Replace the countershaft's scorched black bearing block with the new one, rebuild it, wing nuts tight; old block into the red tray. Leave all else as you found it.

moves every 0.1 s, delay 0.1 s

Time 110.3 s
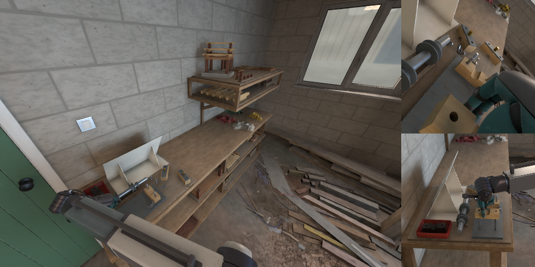C532 R375687356503600497566500575038t516516622i524570623m507570623r492529564l483531557e381635325

R501499502
hold
R501499502
hold
hold
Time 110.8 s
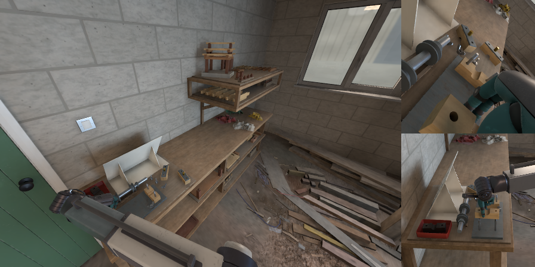C532 R375687357503600497566500575038t516516622i524570623m507570623r492529564l483531556e381634326

hold
R501500501499499499500
R501502501498499498500
R501503501498499499500
R500504501
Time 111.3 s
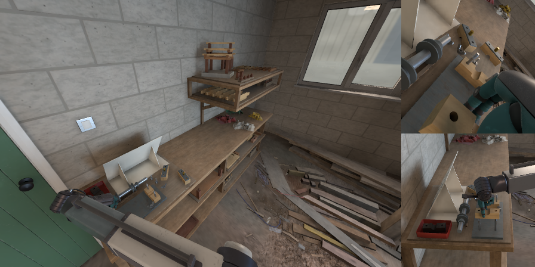C532 R376688357505600496566500575038t516516622i524570623m507570623r492529564l483531556e381635326

R501506501
R501507501
R500507501
R500506501
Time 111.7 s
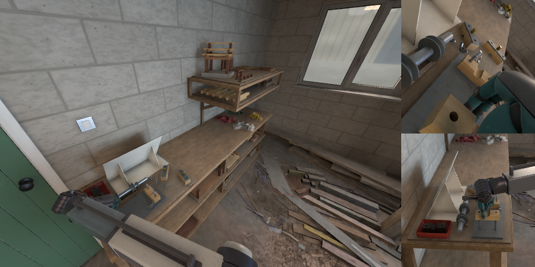C532 R376690357504600495565501576038t516516622i524570623m507570623r492529564l483531556e381637326

hold
hold
hold
R500510501
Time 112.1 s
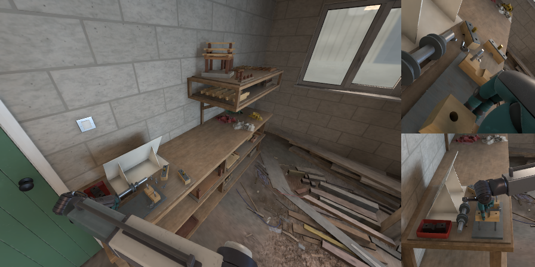C532 R376692357504600495565501576038t516516622i524570623m507570623r492529564l483531556e381638326

R499522500
R499530500
R500532500
R500529501
